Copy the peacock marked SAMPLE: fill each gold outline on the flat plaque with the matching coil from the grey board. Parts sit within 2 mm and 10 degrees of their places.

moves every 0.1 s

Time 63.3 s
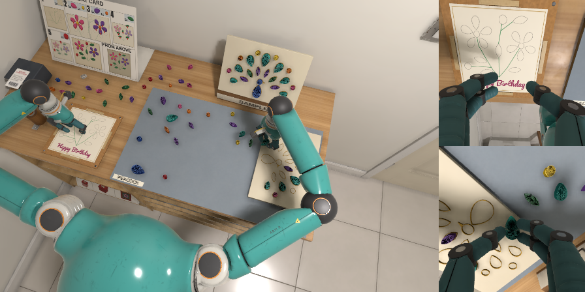C567 R555735358500600500449500586015t500483646i512515647m488515647e573685286 L376724363500600500596500471040t500529645i512472647m488472647e321684316

R557500506500484500500
R550502505501485500500
R541505504501487499500
R529507503500491499500
R515510502500496499500
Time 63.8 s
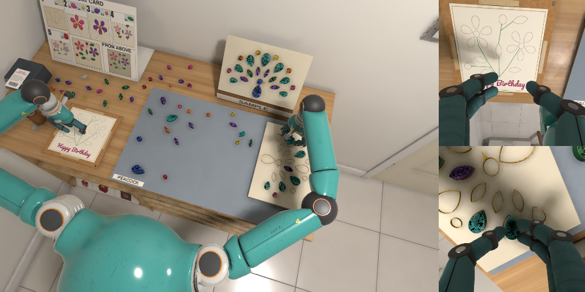C567 R577737360500600500432500573015t500483646i512515647m488515647e574687286 L376724363500600500596500471040t500529645i512472647m488472647e321684316

R507509501500498499500
hold
R500501500
hold
hold
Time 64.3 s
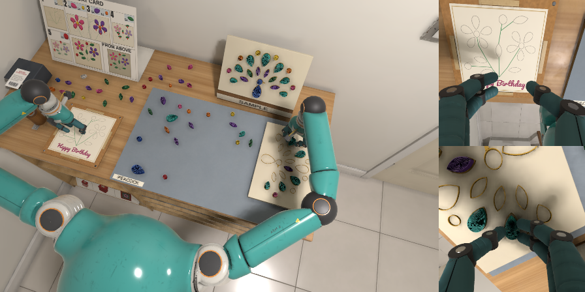C567 R578739360500600500431500572015t500483646i512515647m488515647e575688286 L376724363500600500596500471040t500529645i512472647m488472647e321684316

R500503500500502500500
R500506500500504500500
R500505500
R500503501
R500502500
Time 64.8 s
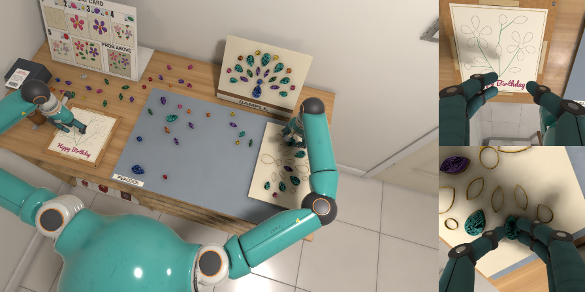C567 R578741360500600500433500574015t500483646i512515647m488515647e575689286 L376724363500600500596500471040t500529645i512472647m488472647e321684316

R500502500
hold
R500501500
hold
hold
Rt500505498i500496499m500496499
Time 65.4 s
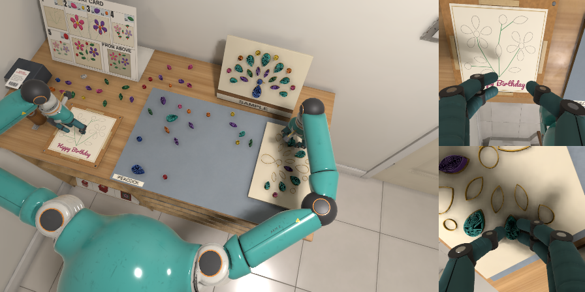C567 R578741360500600500433500574015t500483646i512515646m488515647e575689286 L376724363500600500596500471040t500529645i512472647m488472647e321684316

Rt500502500i500499500m500499500
Rt500499500i500501500m500501500
Rt500498500i500502500m500502500
Rt500497500i500503500m500503500
Rt500496500i500505500m500504500
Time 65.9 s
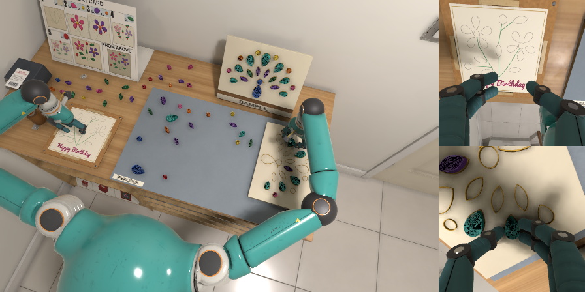C567 R578741360500600500433500574021t500480646i512517647m488518647e575689286 L376724363500600500596500471040t500529645i512472647m488472647e321684316

Rt500495500i500506500m500506500
hold
hold
hold
R500499500
R500497500
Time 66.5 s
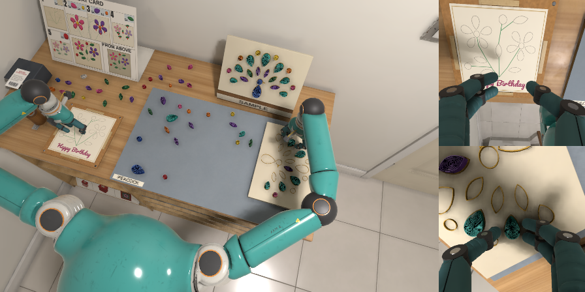C567 R578741360500600500433500574030t500475646i512523647m488523647e575689286 L376724363500600500596500471040t500529645i512472647m488472647e321684316

R500495500
R500491500
R498488501
R490488503
R480490504
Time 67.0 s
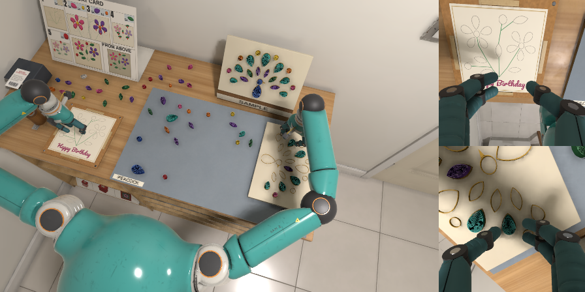C567 R575736361500600500433500575030t500475646i512523647m488523647e574688287 L376724363500600500596500471040t500529645i512472647m488472647e321684316

R466494508500501500500e494494509
R455497511e492495512
R447499513500502500500e489496517
R444500514e486497521
R445501513500502500500e485498521
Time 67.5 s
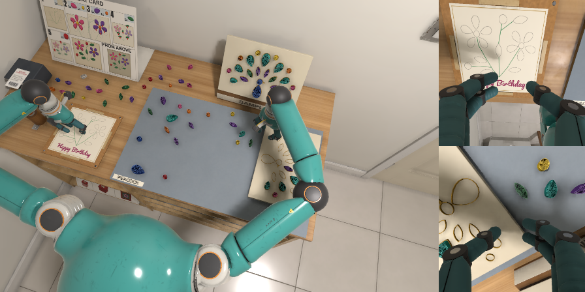C567 R549735367500600500435500576030t500475646i512523647m488523647e569685294 L376724363500600500596500471040t500529645i512472647m488472647e321684316

R451501511e484498522
R459502510500501501500
R467505508500501501500
R480508505
R490510502
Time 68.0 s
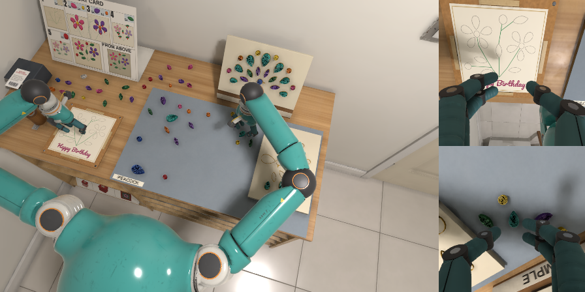C567 R531737371500600500437500577030t500475646i512523647m488523647e562686303 L376724363500600500596500471040t500529645i512472647m488472647e321684316

R497507501
hold
hold
hold
R500506500t500504499i500498500m500498500
R500513500t500507498i500495499m500495499
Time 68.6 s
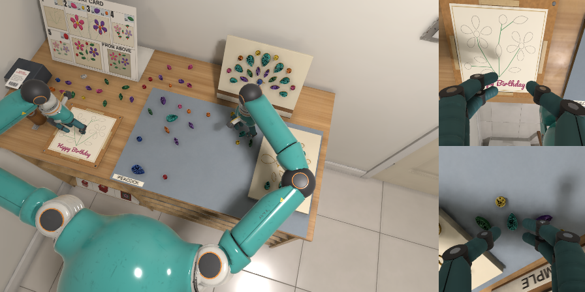C567 R531739372500600500437500577030t500476646i512523647m488523647e562687304 L376724363500600500596500471040t500529645i512472647m488472647e321684316

R501514500t500503499i500498499m500498499
R501511500i500499500m500499500
R500508500
R500505500
hold
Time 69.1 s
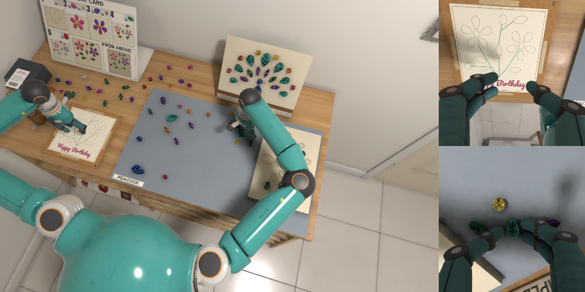C567 R531745372500600500437500577024t500479645i512520647m488521647e563689304 L376724363500600500596500471040t500529645i512472647m488472647e321684316

R500501500
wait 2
Rt500503501i500496500m500495500
Rt500504501i500495500
Ri500495500m500495500
Rt500505500i500495500m500494500
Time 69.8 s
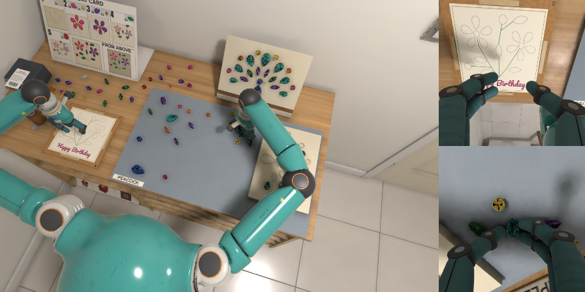C567 R531745372500600500437500577017t500482646i512516647m488516647e563690304 L376724363500600500596500471040t500529645i512472647m488472647e321684316

Rt500506500i500495500m500495500
Rt500506500i500495500m500494500
Rt500502499i500499499m500498499
Rt500505497i500496498m500496498
R500500500t500506497m500495498
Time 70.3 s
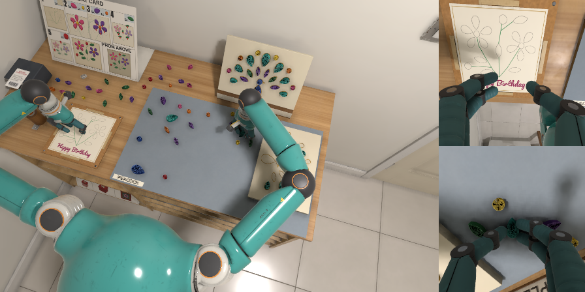C567 R531745372500600500437500577012t500485646i512514647m488514647e563689304 L376724363500600500596500471040t500529645i512472647m488472647e321684316

R500498500t500507497i500495498m500494498
R500495500
R500491500
R501487500
R507481499500498500500e500491497
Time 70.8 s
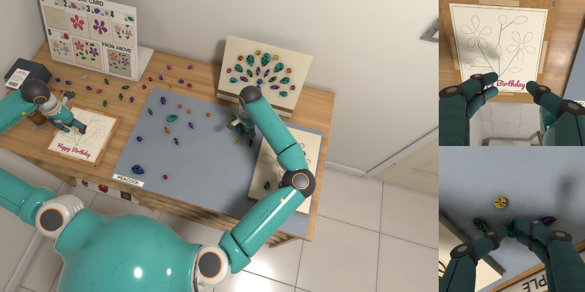C567 R531740372500600500436500577011t500485646i512514646m488513647e563688304 L376724363500600500596500471040t500529645i512472647m488472647e321684316

R515479497500494500500e502488494
R531485495500487500500
R547492494500480500500
R553498493500475500500
R552500493500472500500
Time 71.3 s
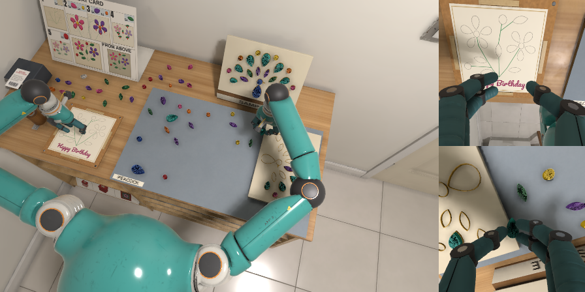C567 R553735369500600500415500552011t500485646i512514646m488513647e567686297 L376724363500600500596500471040t500529645i512472647m488472647e321684316

R544503494500475500500
R535505495500480500500e506501492
R522509497500488499500
R511510499501494499500
R503508500
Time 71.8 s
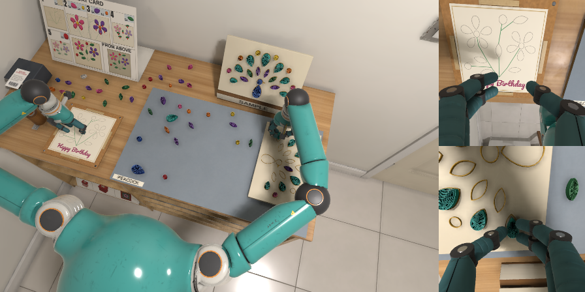C567 R566739367500600500404500528011t500485646i512514646m488513647e571688293 L376724363500600500596500471040t500529645i512472647m488472647e321684316

hold
R500500500
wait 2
R500503500
R500505500
R500504500
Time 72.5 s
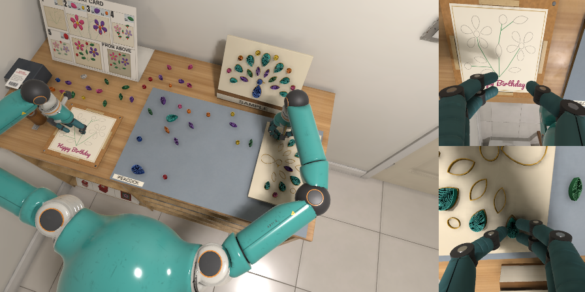C567 R566740367500600500404500528011t500485646i512514646m488513647e571689292 L376724363500600500596500471040t500529645i512472647m488472647e321684316

R500503500
R500503500
hold
R500501500
hold
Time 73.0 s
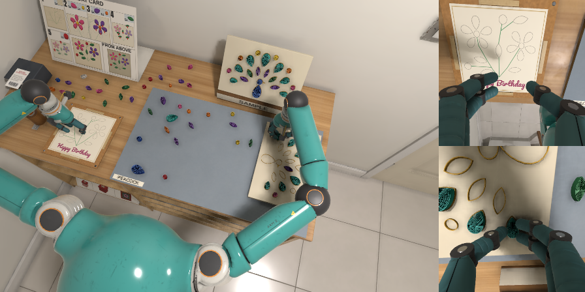C567 R566741367500600500404500528011t500485646i512514646m488513647e571689292 L376724363500600500596500471040t500529645i512472647m488472647e321684316

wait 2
Rt500503499i500498500m500497499
Rt500501500i500499500m500499500
Rt500498500i500502500m500502500
Rt500497500i500503500m500503500
Rt500496500i500504500m500504500
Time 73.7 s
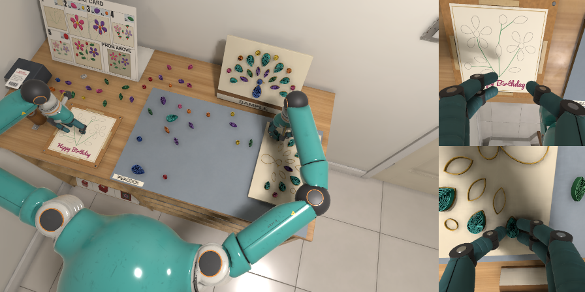C567 R566741367500600500404500528015t500483646i512515647m488515647e571689292 L376724363500600500596500471040t500529645i512472647m488472647e321684316

Rt500495500i500505500m500506500
hold
hold
hold
hold
R500499500
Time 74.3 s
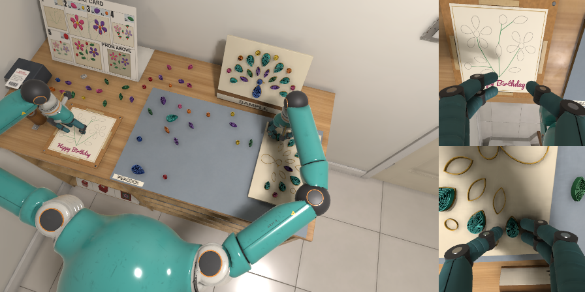C567 R566741367500600500404500528025t500478646i512520647m488521647e571689292 L376724363500600500596500471040t500529645i512472647m488472647e321684316

R500496500
R500492500
R499489500
R494488502
R486489505
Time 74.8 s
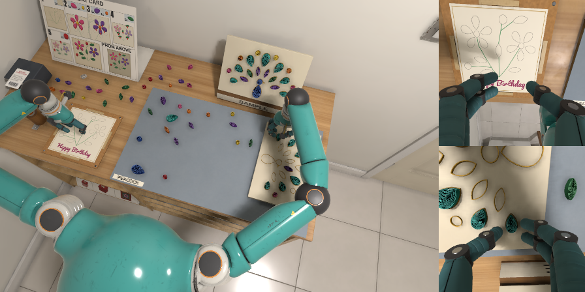C567 R565737367500600500404500528025t500478646i512520647m488521647e571688293 L376724363500600500596500471040t500529645i512472647m488472647e321684316

R475492510
R462497515
R453500518e482496523
R447500520e477495527
R444499522e473498529
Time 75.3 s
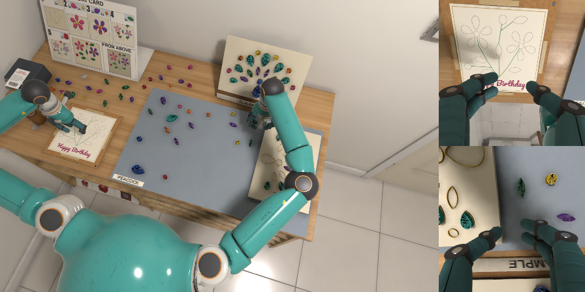C567 R544735375500600500404500528025t500478646i512520647m488521647e562686303 L376724363500600500596500471040t500529645i512472647m488472647e321684316

R444500522e470501530
R445500521e467498529
R443500521
R447500520500500500500
R451501519
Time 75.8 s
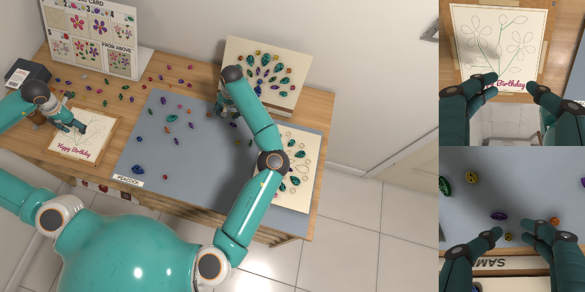C567 R514735387500600500404500528025t500478646i512520647m488521647e543686319 L376724363500600500596500471040t500529645i512472647m488472647e321684316

R458502517
R464504514500500501500
R475506510
R486509505
R495509502
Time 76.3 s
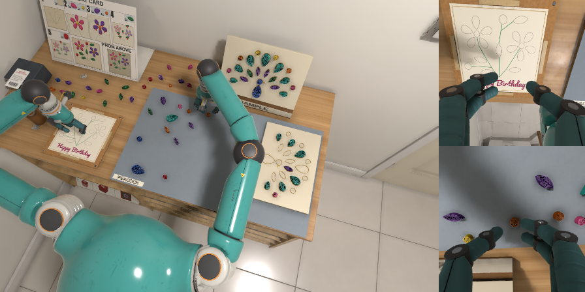C567 R497737393500600500404500528025t500478646i512520647m488521647e528688326 L376724363500600500596500471040t500529645i512472647m488472647e321684316

R498505501
hold
hold
hold
R501506500t500503499i500498500m500497499e501499499
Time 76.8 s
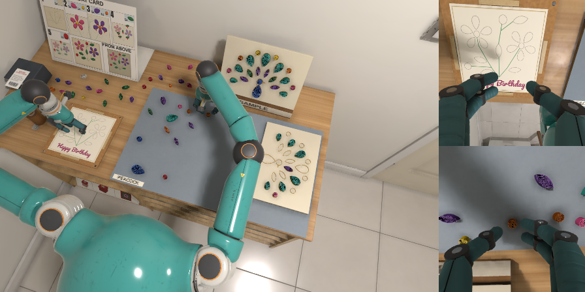C567 R496739393500600500404500528025t500478646i512520647m488521647e528689326 L376724363500600500596500471040t500529645i512472647m488472647e321684316

R502512501t500507498i500496499m500494498
R502512501t500503499i500499499m500497499
R501510500t500504499i500497499m500496499
R500508499t500499501i500500501m500501501
R499506500i500500501
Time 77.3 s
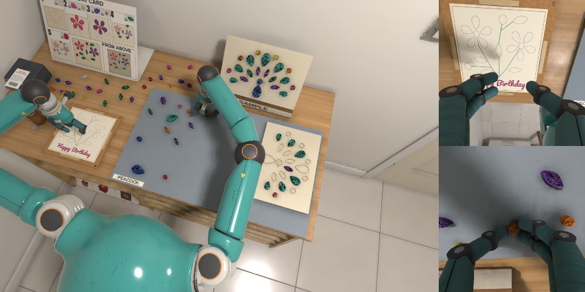C567 R497744393500600500404500528017t500483645i512517646m488517646e529691326 L376724363500600500596500471040t500529645i512472647m488472647e321685316

Rt500498501
R500501500
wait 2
Rt500504500i500495500m500495500
Rt500505500
Rt500505500i500494500m500494500
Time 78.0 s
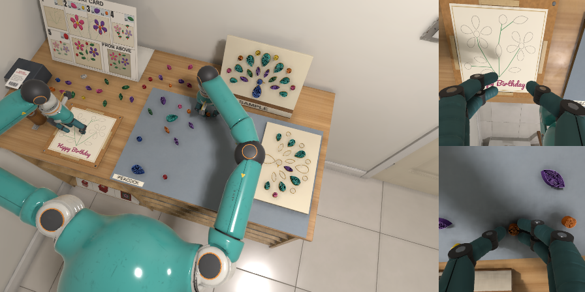C567 R497745394500600500404500528014t500484646i512515647m488515647e529691326 L376724363500600500596500471040t500529645i512472647m488472647e321685317

Rt500505500i500494500m500494500
Rt500505500i500494500m500494500
Rt500501500i500499500m500497500
Rt500504498i500497498m500497498
Rt500506496i500496497m500496497
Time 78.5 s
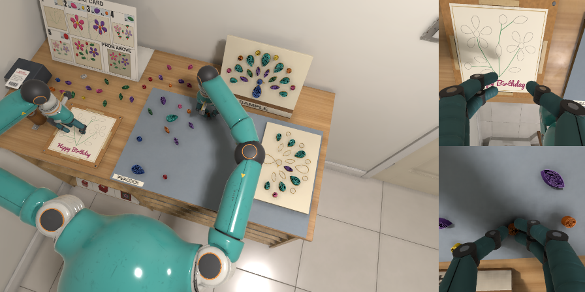C567 R497745394500600500404500528008t500487646i512511647m488511647e529691326 L376724363500600500596500471040t500529645i512472647m488472647e321685317

Rt500506497
R500498500t500507498i500495499m500495499
R500495500i500496499
R500490500t500506498m500495498
R500487499m500494498
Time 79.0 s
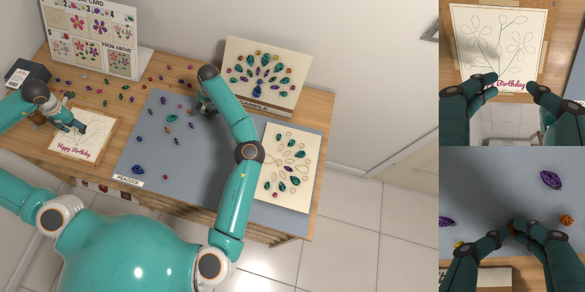C567 R497743394500600500404500528005t500488646i512510646m488511647e529690326 L376724363500600500596500471040t500529645i512472647m488472647e321685317

R504483495
R510481490t500505498i500497499m500495498
R521484479t500504498
R531491468e545491476
R539497461
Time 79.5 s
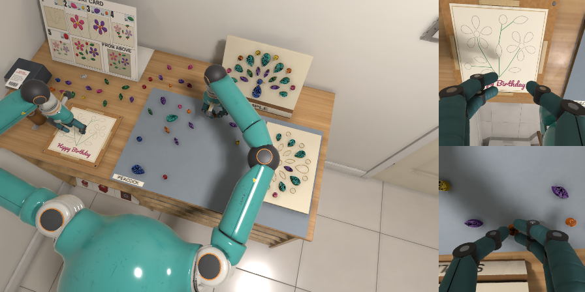C567 R506735385500600500404500528005t500488645i512510646m488511647e542686319 L376724363500600500596500471040t500529645i512472647m488472647e321685316

R541499458t500505498
R541500457t500506498
R542500456499500499500m500495498e543498456
R543500456e538497454
R542500456e533497453
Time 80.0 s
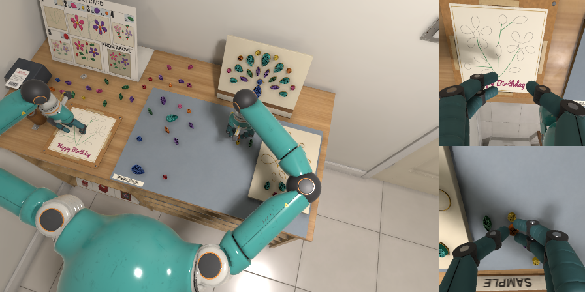C567 R528734361500600501404500528005t500488645i512510646m488511647e567685297 L376724363500600500596500471040t500529645i512472647m488472647e321684316

R542501456
R542500457500500500500
R542500457t500505498
R541500457i500498499m500496498
R541500457t500504498
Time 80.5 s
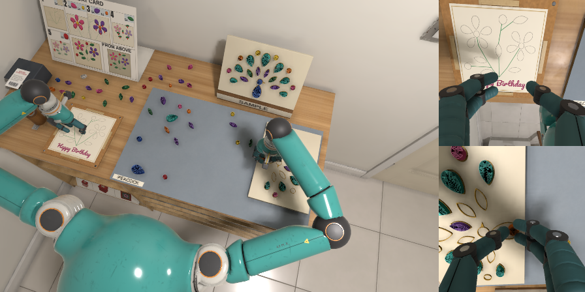C567 R551735337500600501404500528005t500488645i512510646m488511647e580685268 L376724363500600500596500471040t500529645i512472647m488472647e321684316

R540500458i500498500
R538500460
R535501464m500496499
R529503470i500497499
R522506477t500502500
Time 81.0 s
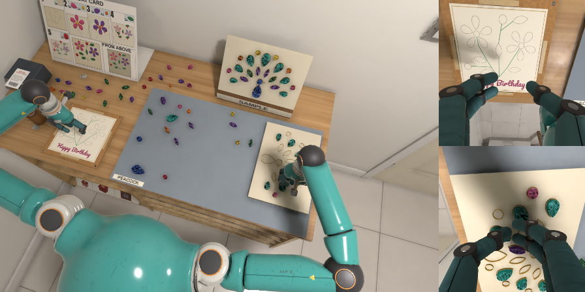C567 R571735317500600501404500528000t500491644i512508646m488507645e582684243 L376724363500600500596500471040t500529645i512472647m488472647e321684316

R514509485t500499502i500497500m500499501
R507510493t500501502i500497501m500497501
R502506498t500502502
R500502500t500501500i500499500m500499500
Rt500505498i500496498m500497499
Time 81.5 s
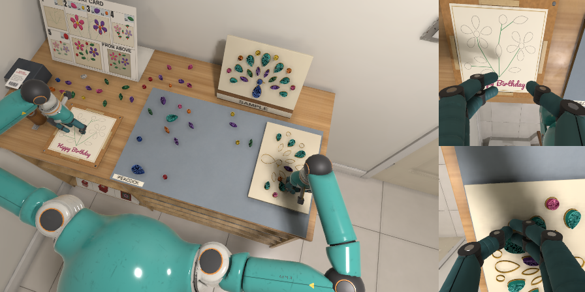C567 R575739313500600500404500528000t500494645i512504646m488505646e581684238 L376724363500600500596500471040t500529645i512472647m488472647e321684316

Rt500506497i500495498m500496498
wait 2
R500498500t500500499i500501499m500501499
R500495500t500491500i500509500m500509500
R500493500t500485501i500516501m500515501
R500492500t500485501i500515501m500515501
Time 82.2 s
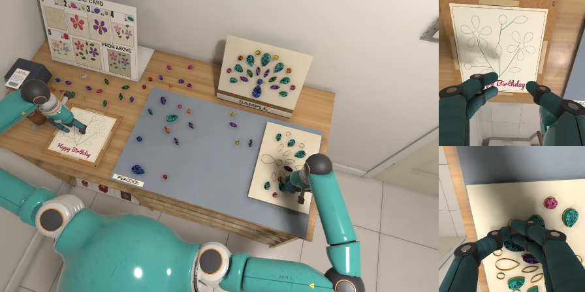C567 R575737313500600500404500528005t500488645i512510646m488510646e581684238 L376724363500600500596500471040t500529645i512472647m488472647e321684316

R500493500t500491501
R500495500t500496500
hold
R500499500
hold
hold
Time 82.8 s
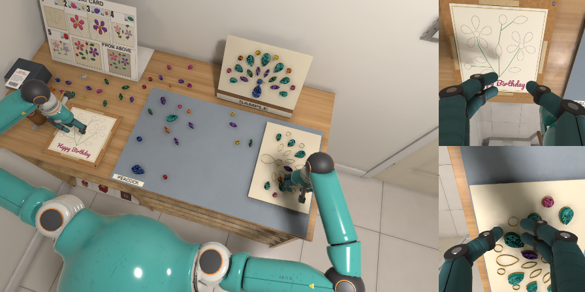C567 R575735313500600500404500528024t500479645i512520647m488520646e581684238 L376724363500600500596500471040t500529645i512472647m488472647e321684316

R494498506
R486496513
R480497519
R478499521
R482502518
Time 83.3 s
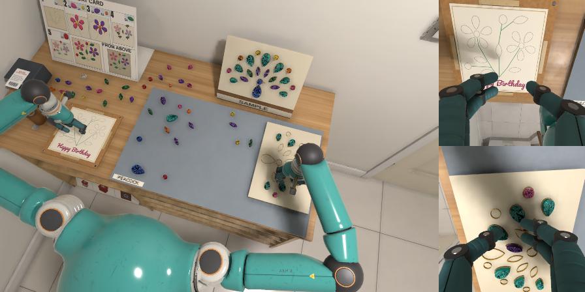C567 R567733320500600500404500528024t500479645i512520647m488520646e582684247 L376724363500600500596500471040t500529645i512472647m488472647e321684316

R489503511
R495503505
hold
hold
hold
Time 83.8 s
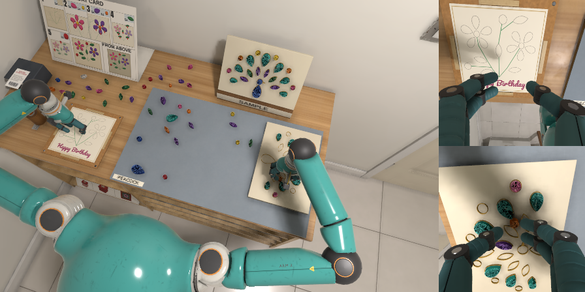C567 R564734323500600500404500528024t500479645i512520647m488520646e582685251 L376724363500600500596500471040t500529645i512472647m488472647e321684316

R500506500t500502500i500498500m500499500
R499512499t500505499i500496499m500497499
R499513499t500501500i500499500m500499500
R500510500t500504499i500497499m500497499
R500507500t500501500i500499500m500500501
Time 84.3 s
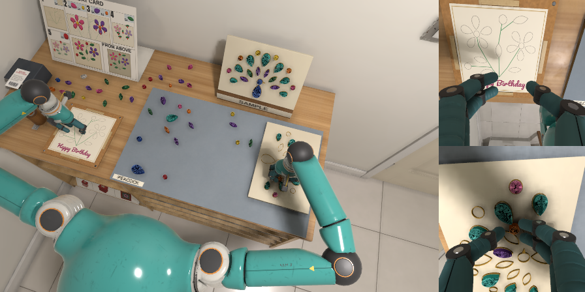C567 R564740323500600500404500528019t500482645i512517646m488518646e582685251 L376724363500600500596500471040t500529645i512472647m488472647e321684316

R500505500t500504499i500497499m500498500
R500503500t500499501i500501501m500500501
Rt500498501
hold
Ri500501500
Rt500504500i500495500m500495500
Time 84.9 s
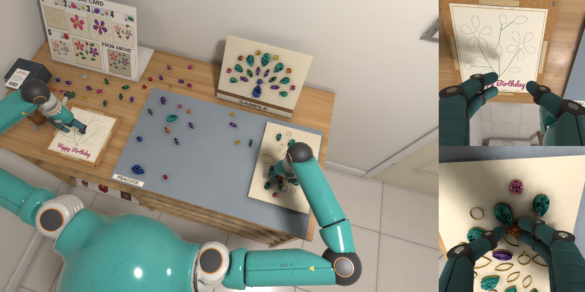C567 R564741323500600500404500528019t500482646i512518647m488518647e582686250 L376724363500600500596500471040t500529645i512472647m488472647e321684316

Rt500505500i500494500
Rt500505500m500494500
Rt500505500i500494500m500494500
Rt500503500i500494500m500497500
Rt500500499i500494500m500500499
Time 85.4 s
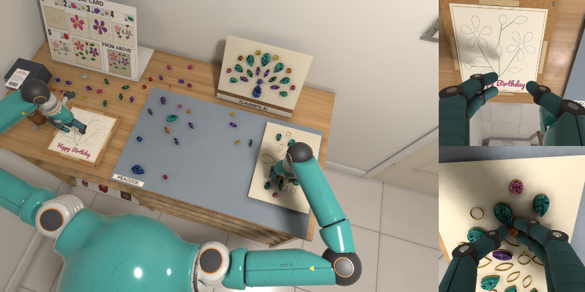C567 R564741323500600500404500528008t500487646i512510647m488513648e582686250 L376724363500600500596500471040t500529645i512472647m488472647e321684316

Rt500502499i500497499m500497499
Rt500505498i500498498m500494498
Rt500507498
R500498500t500506498
R500495500
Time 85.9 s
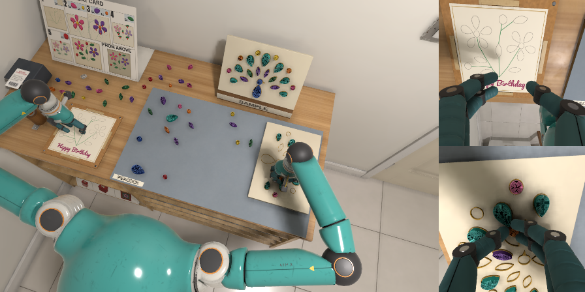C567 R564740323500600500404500528004t500488645i512507645m488512647e582686250 L376724363500600500596500471040t500529645i512472647m488472647e321684316

R500491500t500503499
R501488499t500501500
R508488492
R517491485t500500501i500500501m500499501
R523497479t500502501i500498501m500497501
